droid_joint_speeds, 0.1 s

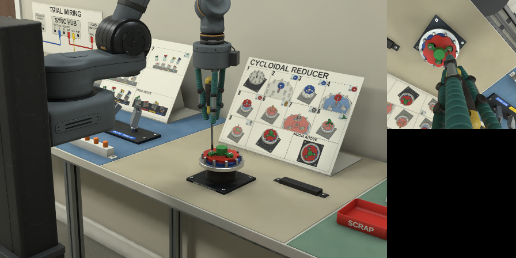R joints 11 2 18 137 -9 29 78, 462 -90 189, 0 -1 -100, -99 11 0, 26. Torso joints 891. Base. Camera -650 -1079 655, 69 65 -32, 69 -72 1

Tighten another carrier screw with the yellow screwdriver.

[0.29, -0.51, -0.05, 0.08, -0.06, -0.09, -1.93, 1.00, 0.000, 0.000, 0.000, 0.00]
